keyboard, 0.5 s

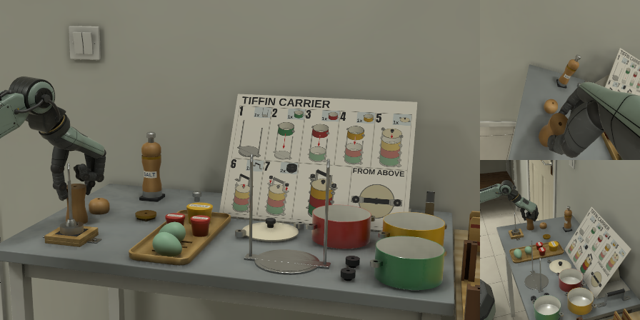R -358 414 1509, -10 99 10, 71 0 71, 24, tips 19 24 149, 20 82 150, 8 52 88, -13 49 78. Camera 489, 0 22 98, 100 -1 0

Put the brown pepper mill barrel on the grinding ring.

> r58 s1 x16 thumb 1 7 -1 index 0 -6 -2 middle 0 0 -5 ring 0 0 -4
